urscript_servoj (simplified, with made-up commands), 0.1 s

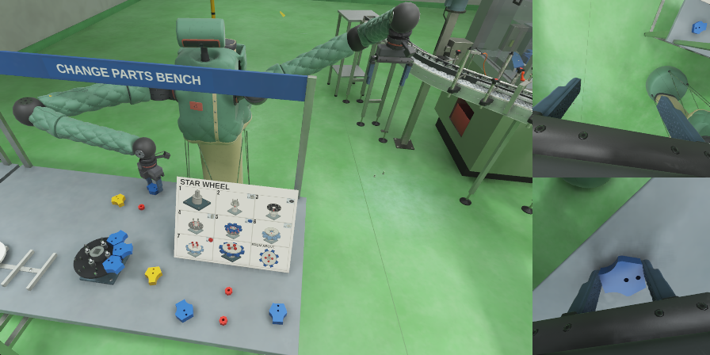R joints 95 54 -104 137 -96 81 -65, 518 -170 20, 0 0 -100, 52 85 0, 57. L joints 35 119 -11 98 119 -112 2, 418 739 514, 0 0 -100, 0 -100 0, 110. Torso joints 582. Base. Camera 1503 354 970, -75 -2 -66, -5 100 3
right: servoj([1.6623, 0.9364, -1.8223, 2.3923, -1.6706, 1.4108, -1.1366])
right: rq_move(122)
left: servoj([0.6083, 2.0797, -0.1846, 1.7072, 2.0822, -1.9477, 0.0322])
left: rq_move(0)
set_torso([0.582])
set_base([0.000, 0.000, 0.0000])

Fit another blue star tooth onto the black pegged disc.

right: servoj([1.6812, 0.9421, -1.8224, 2.3943, -1.6504, 1.4051, -1.1440])
right: rq_move(145)
left: servoj([0.6117, 2.0785, -0.1884, 1.7098, 2.0810, -1.9463, 0.0330])
set_torso([0.583])
set_base([0.000, 0.000, 0.0002])
